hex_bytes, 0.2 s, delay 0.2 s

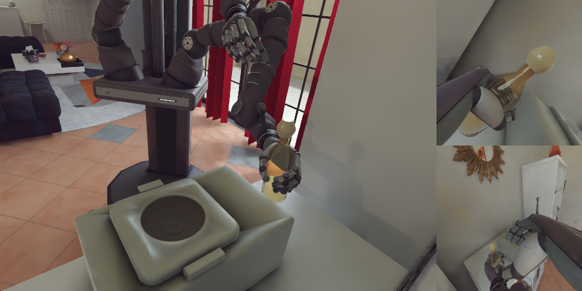R 114 103 672, 53 67 -52, -53 -22 -82, 60, tips 15 5 139, 21 80 141, 4 80 141, -12 80 136, -28 82 121. L 147 332 465, -45 20 -87, -88 2 47, 7, tips 12 -32 135, 21 -55 137, 4 -54 137, -12 -57 136, -27 -70 120. Camera 447, 4 48 87, 100 -8 0

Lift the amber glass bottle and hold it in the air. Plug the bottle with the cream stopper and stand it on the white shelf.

7FF7F77FA80080080078380080080080080080080080080080080080080080080079F7FD818800800800FFF80080080080080080080080080080080080080C7FD803
